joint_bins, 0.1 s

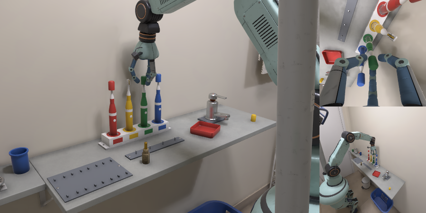R joints -3 25 77 -3 61 5, 590 23 227, 17 -3 -99, 99 -1 17, 31, tips 0 -23 147, 20 11 147, -20 12 147. Torso joints 277. Base. Camera -253 635 466, 73 -60 -31, -63 -78 1

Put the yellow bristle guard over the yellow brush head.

129 127 125 128 132 127 69 128 128 128 128 128 128 128 128 128 128 128 128 128
